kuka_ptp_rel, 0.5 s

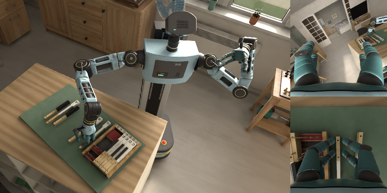R joints 42 78 -38 102 -116 87 -27, 489 -484 63, 26 -25 -93, -70 -72 0, 16, tips 19 -16 131, 19 16 131, -19 16 131, -19 -16 132. L joints 43 49 50 140 -69 97 -92, 279 257 440, 74 -67 -8, -63 -65 -42, 112, tips 19 66 131, 19 -66 131, -19 -66 131, -19 66 131. Torso joints 657. Base. Camera 1108 -341 1184, -63 14 -76, 8 99 12

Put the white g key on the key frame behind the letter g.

R: PTP_REL {A1 -1.81, A2 0.21, A3 -0.85, A4 -0.19, A5 -0.44, A6 -2.75, A7 -0.05}
R: GRIP(15.7)
